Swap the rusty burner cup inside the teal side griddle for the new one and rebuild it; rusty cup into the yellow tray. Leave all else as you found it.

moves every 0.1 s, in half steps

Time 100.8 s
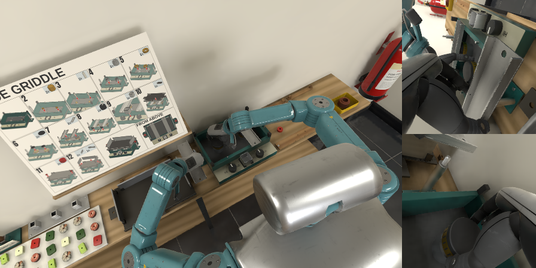C556 R493715379499600499412500547034t516511625i514575625m507545563e588670377 L467699349474582551411500454029t514485624i515425625m506455563e428696263

R504508507484500509500
R504508505488500508500
R501506502493500504500
R499504498
R499500496
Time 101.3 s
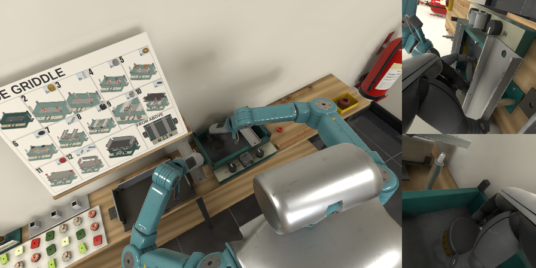C556 R494718380494599489412500547034t516511625i514575625m507545563e591673377 L467699349474582551411500454029t514485624i515425625m506455563e428696263

R498500494
R496500493503500497500
R496500493507500496500 Lt502484498
R496500495513500494500t500513499i502488498
R499502496514500492500
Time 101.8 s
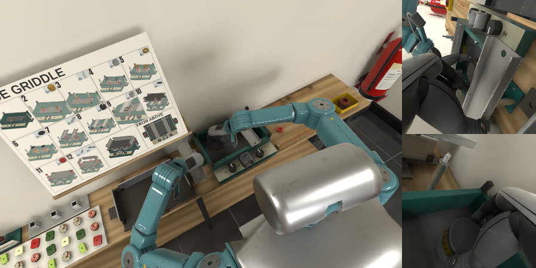C556 R493718379497600494412500547034t516511625i514575625m507545563e589673377 L467699350474582551411500454029t515485624i515425625m506455563e428696263

R500502500510500493500
R501502504507500496500
R503502503
hold
hold
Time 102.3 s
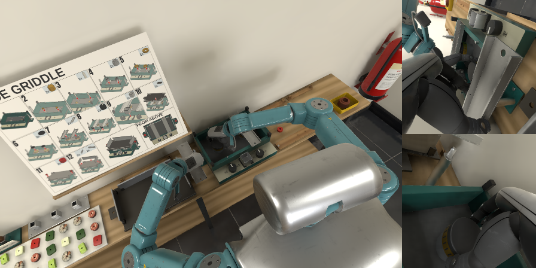C556 R493719379500600500412500547034t516511625i515576625m507545563e588672377 L467699349474582551411500454029t515485624i515425625m506455563e428696263

hold
Rt500506499i501494499
Rt500501500i500500501 L500498500
Rt500499500i500501500
Rt500498500i500501500
Rt500498500i500502499
Rt500497500i500503500
Rt500493500i500511500m500499504
Rt500493500i500511500m500498507
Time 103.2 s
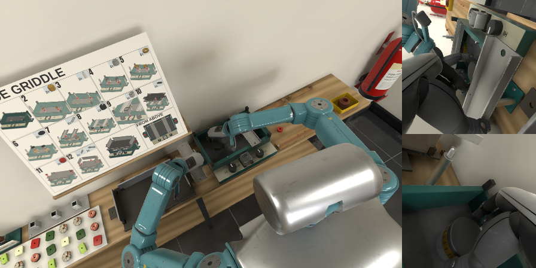C556 R493719379500600500412500547040t516508624i515580625m507545563e588672377 L467699350474582551411500454029t515485624i515425625m506455563e428696263

Rt500497500m500498507
Rm500500506
Rm500500505 L500498500
R500498500
R500488500t499500500
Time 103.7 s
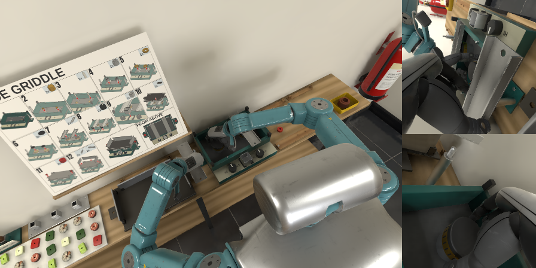C556 R493719379500600500412500547048t516503624i515590625m507543573e588672377 L467699350474582551411500454029t515485624i515425625m506455563e428696264

R500470500e501478504
R500446500e502464506
R500424500500502500500
R517420501500506500500
R545430504500512500500
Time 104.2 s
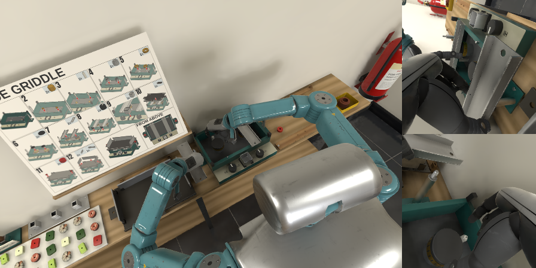C556 R494706379500600500412500548048t515503624i515590625m507543574e588663378 L467699350474582551411500454029t515485624i515425625m506455563e428696264

R571452509500520500500
R589478512500526500500
R598494514498528501500e583492499 L508498506
R600498515498530501500 L520498519
R598498514499528498500 L535498536
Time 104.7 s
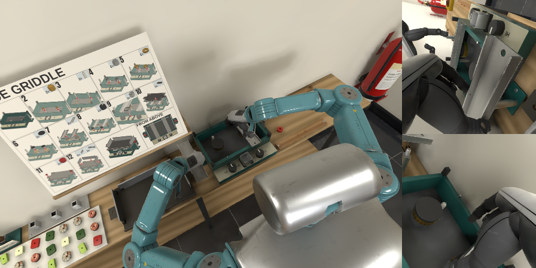C556 R515698382499600500424499565048t515503624i515590625m507543574e608660379 L468699350474582551411500454029t515485624i515425625m506455563e429696266

R591498511499526498500 L549500548
R575498508499522498500 L560500558
R556498507499518498500 L566500562
R533498505500510500500 L567498566
R513500502500504500500 L567500566
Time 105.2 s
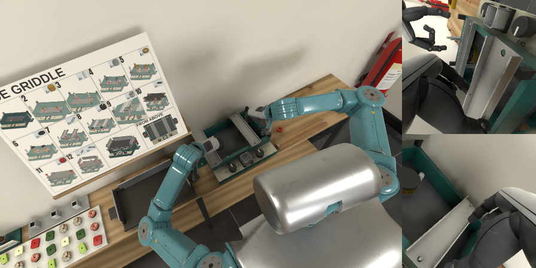C556 R535697385500600500439500579048t515503624i515590625m507543574e623660376 L482699365474582551411500454029t515485624i515425625m506455563e439697286

L561508560
L549522546
L531534529
L513538511
L502528501
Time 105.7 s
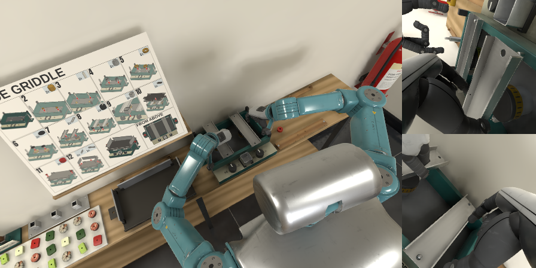C556 R536697385500600500440500580048t515503624i515590625m507543574e623660376 L495706378473582551411500454029t515485624i515425625m506455563e448699295

hold
L500502500
hold
hold
L499508498
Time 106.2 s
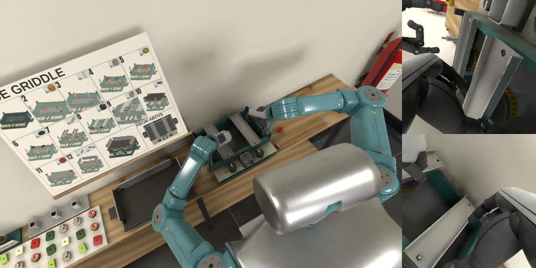C556 R535697385500600500440500580048t515503624i515590625m507543574e623660376 L494707378474582551411500454029t515485624i515425625m506455563e448700294

L499518498
L500522500
L498518501
L500512500
hold
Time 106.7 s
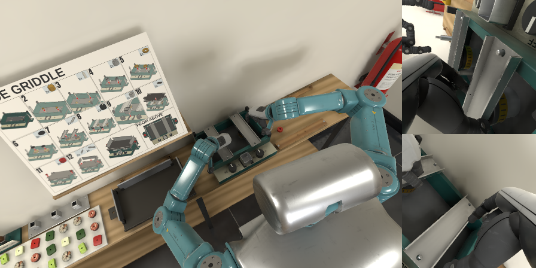C556 R535697385500600500440500580048t515503624i515590625m507543574e623660376 L494712378474582551411500454029t515485624i515425625m506455563e448702292

hold
Rt500504500i500494500 Lt500492499i501508499
R500498500 Lt501500500i501500500
Rt500504500 L498500501t500501500i500499500
Rt500504500 Lt500501500i500498500
Rt500502500i500497500 Lt500502500i500498500
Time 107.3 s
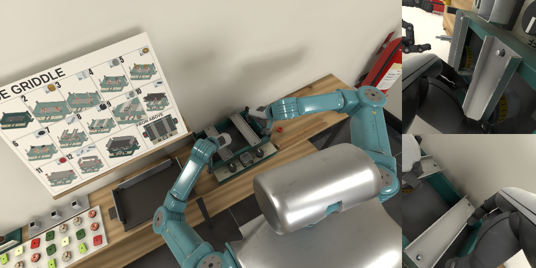C556 R536697385500600500440500580040t515508624i515584625m507543574e623660376 L494712378474582551411500454033t515487624i515423625m506455563e448702292

Rt500506500i500492500m500500499 L500500500t500503500i500498500
Rt500499500i500499500m499500501 Lt500508500i500491500m500501504
Rt500501500i500502500 Lt500506500m500502507
Lt500503500m500502508
Lm500500506
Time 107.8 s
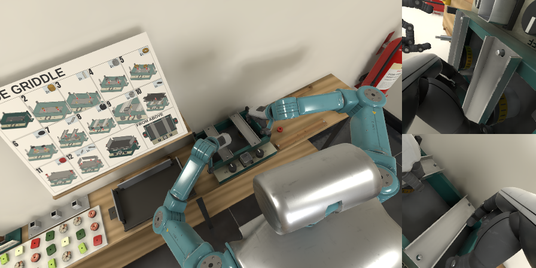C556 R535697385500600500440500580038t515510624i515582625m506543575e623660376 L494712378474582551411500454042t515493624i515414625m506457570e448702292

Ri500501500 Lm500499504
L500498500m500499503
L501486498
R500498500 L504468491
L500452479499498498500
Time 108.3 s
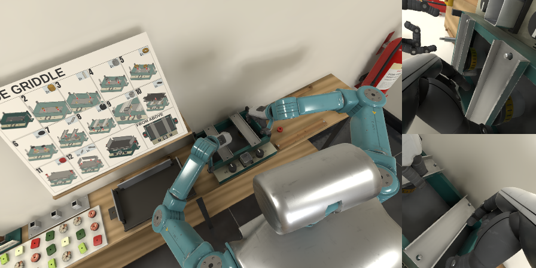C556 R535697385500600500440500580038t515510624i515583625m506543575e623660376 L495707376474582551411500454043t515493624i515414625m506456574e448701293

L491442467498492494500
R490500495 L468452453497486488500
R473502485500502500500 L446474441493478483500
R449502473500504500500e440492515 L429492435492474479500
R429502462500506500500e416490518 L425498434491472477500e463518423
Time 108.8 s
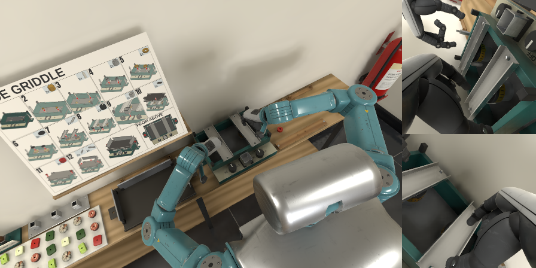C556 R528697381499600500441500581038t515510624i515583625m506543575e616659377 L483699362477587543422510439043t515493624i515414625m506456574e440700284

R418500455500506500500e398492515 L423500435491470477500
R411502453500506500500e390496509 L422500437491470477500
R409500451500508500500e385494500 L419500444491472477500
R408500449500508500500e387494491 L415502450491472477500
R408502449500506500500e389496482 L411504453492472479500
